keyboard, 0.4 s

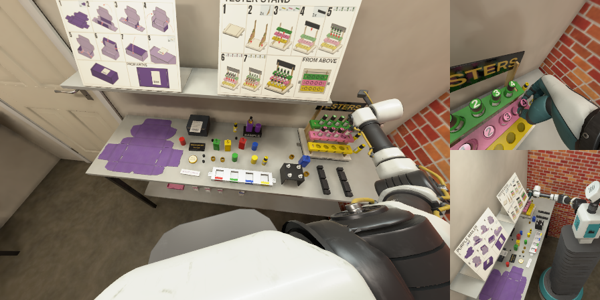R 623 540 506, -11 97 23, 92 1 40, 6, tips 15 31 124, 15 60 125, 7 45 63, -10 42 56, -22 41 51. Base. Head -14 55. Camera 711, 0 82 57, 100 0 0

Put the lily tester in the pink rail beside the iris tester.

> a1 f4 x6
